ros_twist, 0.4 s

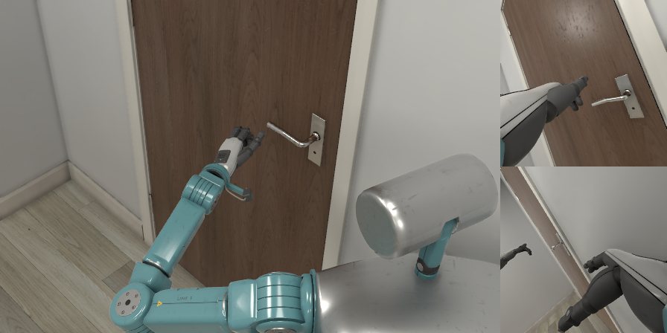R 378 -49 915, 21 94 -25, 97 -18 13, 96, tips 15 -12 123, 21 106 124, 4 106 125. L 588 287 1029, 54 -47 -70, -80 -1 -60, 0, tips 64 -95 80, 23 -80 105, 5 -84 111. Camera -690 315 2202, 73 -2 -68, 0 -100 2

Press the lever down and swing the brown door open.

right_twist: {linear: {x: 0.000, y: 0.000, z: 0.000}, angular: {x: 0.00, y: 0.00, z: 0.00}}
right_gripper: {position: 0.096}
right_thumb: {thumb_x: 0.000, thumb_y: 0.000, thumb_z: 0.000}
right_index: {index_x: 0.000, index_y: 0.000, index_z: 0.000}
right_middle: {middle_x: 0.000, middle_y: 0.000, middle_z: 0.000}
left_twist: {linear: {x: 0.141, y: -0.079, z: 0.034}, angular: {x: 0.46, y: 0.15, z: -0.53}}
left_gripper: {position: 0.000}
left_thumb: {thumb_x: 0.000, thumb_y: 0.000, thumb_z: 0.000}
left_index: {index_x: 0.000, index_y: 0.000, index_z: 0.000}
left_middle: {middle_x: 0.000, middle_y: 0.000, middle_z: 0.000}
